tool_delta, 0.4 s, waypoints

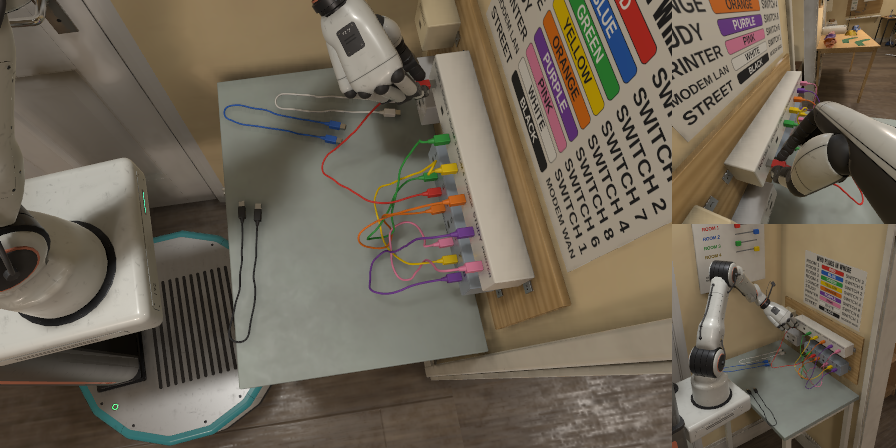R 134 675 489, 63 77 13, 15 4 -99, 1, tips 22 51 176, 23 82 178, 9 64 90, -15 61 80, -31 59 73. Camera 920, -1 95 32, 100 1 0

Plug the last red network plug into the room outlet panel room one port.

R503500504502500502499t503516495i503485495m500500500r500500500l501500500
